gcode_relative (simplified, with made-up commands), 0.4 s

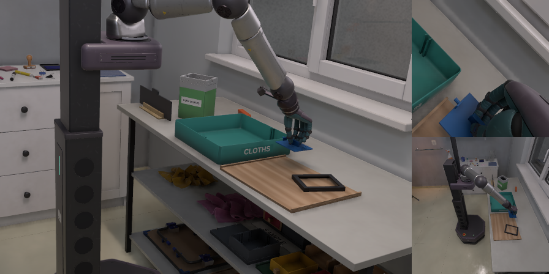R 590 -204 97, 3 3 -100, 94 33 4, 3, tips 16 40 124, 20 60 125, 4 56 125, -12 52 121, -27 54 109. Base. Camera -488 -1629 660, 44 84 -31, 90 -44 7

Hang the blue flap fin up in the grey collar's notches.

G91 G1 X-4.1 Y35.1 Z85.6 A-0.3 B-0.1 C4.1 S0.0
M100 (ring) -1.2 1.1 0.5
